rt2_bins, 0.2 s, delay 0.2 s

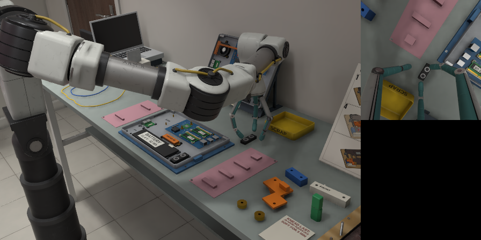R 637 -199 35, -1 -1 -100, -16 99 0, 58, tips 0 -37 199, 30 17 200, -30 17 200. Base. Camera -90 -1066 680, 42 78 -46, 86 -51 -8

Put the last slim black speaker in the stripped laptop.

0 128 131 130 128 128 128 200 128 130 127 124 126 127 131 126 127 128 128 128
